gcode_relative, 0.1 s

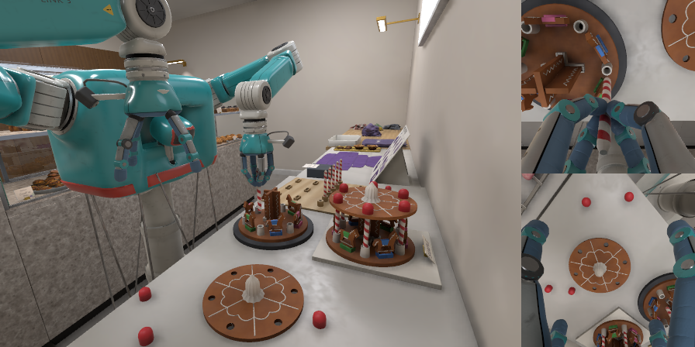R 334 -246 1136, 0 0 -100, 0 100 0, 126, tips 0 -73 123, 72 0 123, 0 72 123, -72 0 123. L 366 24 1026, 0 0 -100, 71 -71 0, 4, tips 0 7 123, 10 0 123, 0 -11 123, -7 0 123. Base. Camera 671 -536 1224, -45 85 -27, 89 45 -5

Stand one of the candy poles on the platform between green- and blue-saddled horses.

T2 G91 G1 X-0.7 Y0.3 Z-1.6 A0.0 B0.0 C0.0 S0.0
